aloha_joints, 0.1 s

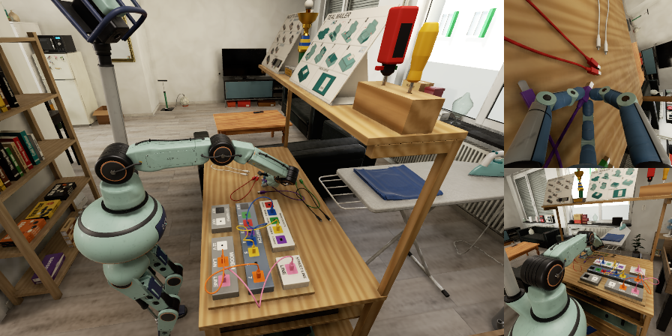R joints -5 78 42 54 80 -66, 604 258 867, -26 78 -57, 73 55 41, 10, tips 0 -14 145, 9 6 144, -13 7 145. Torso joints 316. Base. Camera 351 -819 1580, 14 85 -50, 99 -16 0
[-0.090, 1.358, 0.740, 0.938, 1.400, -1.148, 0.07, 0.000, -0.014, 0.145, 0.009, 0.006, 0.144, -0.013, 0.007, 0.145, 0.316, 0.000, 0.000, 0.000]

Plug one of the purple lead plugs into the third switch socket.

[-0.080, 1.286, 0.831, 0.978, 1.382, -1.150, 0.00, 0.000, -0.008, 0.143, 0.005, 0.003, 0.142, -0.006, 0.002, 0.142, 0.316, 0.000, 0.000, 0.000]
